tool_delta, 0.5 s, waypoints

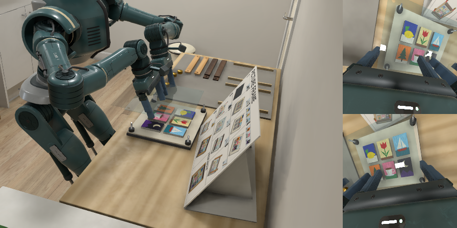R -8 603 1080, 36 93 -1, -29 11 -95, 103. L 32 606 1228, 30 93 -22, -26 -14 -96, 102. Base. Camera 1504, 4 51 86, 100 -7 0

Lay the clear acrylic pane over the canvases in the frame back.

R500491498503500500497 L497508501499500502498 B499492496
